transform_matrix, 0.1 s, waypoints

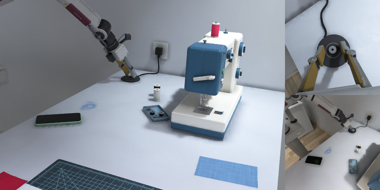R 519 605 797, 24 54 -81, 91 -41 0, 42. Camera 1181 -750 1254, -37 86 -36, 91 41 3
matrix: 0.329 0.914 0.238 0.519 0.740 -0.406 0.537 0.605 0.587 -0.001 -0.809 0.797; gripper: 0.042

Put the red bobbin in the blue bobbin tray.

matrix: 0.330 0.913 0.239 0.519 0.740 -0.407 0.535 0.605 0.586 0.001 -0.810 0.794
